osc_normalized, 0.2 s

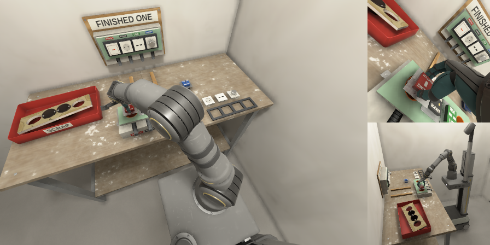R 536 231 106, 0 1 -100, 100 -1 0, 38, tips 13 14 104, 20 64 105, 6 65 105. Base. Camera 7 135 642, 54 -20 -82, -34 -94 0

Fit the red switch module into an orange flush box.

[0.002, -0.003, -0.067, 0.000, 0.000, 0.000, 0.43, 0.000, 0.000, 0.000, 0.000, 0.000, 0.000, 0.000, 0.000, 0.000, 0.000, 0.000, 0.000]
